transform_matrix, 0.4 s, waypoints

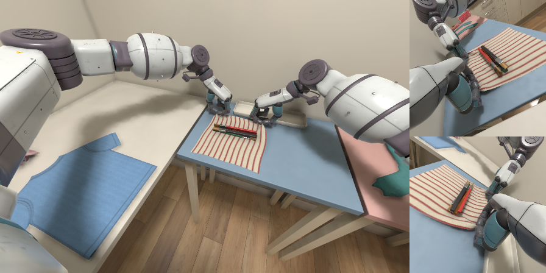R 827 44 14, 0 0 -100, -6 100 1, 0, tips 23 47 133, 28 64 135, 9 56 78. L 813 241 13, 0 0 -100, -6 100 0, 0, tips 23 -48 132, 29 -65 135, 9 -55 79. Base. Camera 250 36 440, 65 32 -69, 44 -90 0
right matrix: -0.998 -0.056 -0.005 0.827 -0.056 0.998 0.005 0.044 0.004 0.005 -1.000 0.014; gripper: 0.000; thumb: 0.023 0.047 0.133; index: 0.028 0.064 0.135; middle: 0.009 0.056 0.078
left matrix: -0.998 -0.061 -0.003 0.813 -0.061 0.998 0.002 0.241 0.003 0.002 -1.000 0.013; gripper: 0.000; thumb: 0.023 -0.048 0.132; index: 0.029 -0.065 0.135; middle: 0.009 -0.055 0.079
base: 0.000 0.000 0.000

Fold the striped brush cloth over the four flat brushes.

right matrix: -0.998 -0.057 0.022 0.818 -0.057 0.998 0.008 0.044 -0.022 0.006 -1.000 0.020; thumb: 0.027 0.065 0.124; index: 0.032 0.048 0.124; middle: 0.009 0.054 0.079
left matrix: -0.998 -0.061 0.024 0.805 -0.061 0.998 0.006 0.239 -0.025 0.004 -1.000 0.019; thumb: 0.026 -0.064 0.123; index: 0.031 -0.049 0.125
